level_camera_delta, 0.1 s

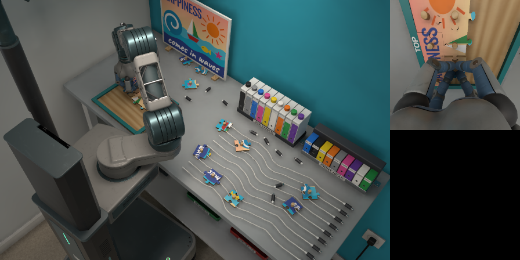R -270 1228 1238, 0 100 0, -100 0 -3, 6, tips 0 -12 157, 14 0 157, 0 13 158, -12 0 157. Base. Camera 1270, 0 77 63, 100 -1 0

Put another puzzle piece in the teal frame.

R500506500500500500494t499509496i487501493m497483490r514502492 B500500500
